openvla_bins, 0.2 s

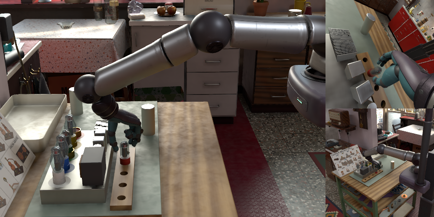R -114 106 1327, 1 92 39, 76 -26 59, 44, tips 15 17 124, 24 76 125, 7 76 125, -10 40 66, -22 39 59. Base. Camera 703, -1 -92 -39

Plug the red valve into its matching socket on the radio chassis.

129 129 128 128 128 128 97 128 133 128 128 124 128 128 123 128 128 128 128 128 128 128 128 128 128
